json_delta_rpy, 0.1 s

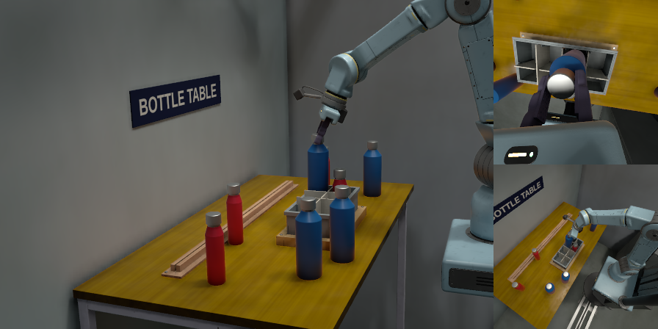R 520 37 238, 39 13 -91, 31 -95 0, 31. Base. Camera 89 1539 515, 38 -90 -22, -92 -38 -4

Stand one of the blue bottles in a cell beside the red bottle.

{"arm": {"position": {"x": -1.0, "y": -0.5, "z": -17.3}, "grip": 0.00}}
